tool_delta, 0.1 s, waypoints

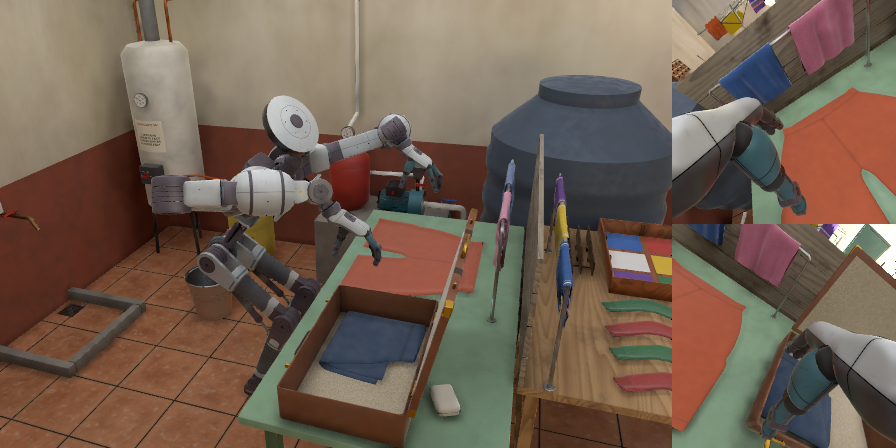R 43 889 1582, 0 100 0, 95 0 -32, 119, tips 21 -14 152, 30 130 154, 6 130 155. L 315 849 2070, 0 100 0, -95 0 32, 119, tips 22 14 152, 30 -130 154, 6 -130 154. Base. Camera 1114, -1 44 90, 100 2 0

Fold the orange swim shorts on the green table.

R500500500 L500500500 B503512498
